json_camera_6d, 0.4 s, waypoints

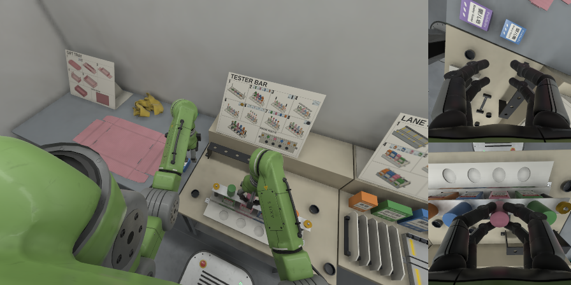R 142 211 695, -1 60 80, -92 -32 24, 9, tips 20 -12 145, 18 13 145, -18 12 145, -18 -13 145. L -100 50 798, 0 61 79, 5 -79 61, 36, tips 19 26 146, 18 -26 146, -18 -26 147, -18 27 147. Base. Camera 848, 0 -61 -80
{"right": {"position": [0.142, 0.211, 0.695], "rotation": [-0.396, 0.730, -0.556, -0.918, -0.318, 0.235], "gripper": 0.009, "thumb": [0.020, -0.012, 0.145], "index": [0.018, 0.013, 0.145], "middle": [-0.018, 0.012, 0.145], "ring": [-0.018, -0.013, 0.145]}, "left": {"position": [-0.100, 0.050, 0.798], "rotation": [-0.999, -0.041, 0.033, 0.053, -0.793, 0.606], "gripper": 0.036, "thumb": [0.019, 0.026, 0.146], "index": [0.018, -0.026, 0.146], "middle": [-0.018, -0.026, 0.147], "ring": [-0.018, 0.027, 0.147]}, "base": [0.000, 0.000, 0.000]}

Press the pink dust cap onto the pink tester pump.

{"right": {"position": [0.152, 0.196, 0.673], "rotation": [-0.396, 0.729, -0.559, -0.918, -0.317, 0.237], "gripper": 0.031, "thumb": [0.019, -0.023, 0.146], "index": [0.018, 0.024, 0.146], "middle": [-0.018, 0.024, 0.146], "ring": [-0.018, -0.023, 0.146]}, "left": {"position": [-0.093, 0.073, 0.804], "rotation": [-0.887, 0.369, -0.279, -0.462, -0.704, 0.540], "gripper": 0.036, "thumb": [0.018, 0.026, 0.147], "index": [0.018, -0.027, 0.146], "middle": [-0.018, -0.026, 0.147], "ring": [-0.018, 0.026, 0.147]}, "base": [0.000, 0.000, 0.000]}
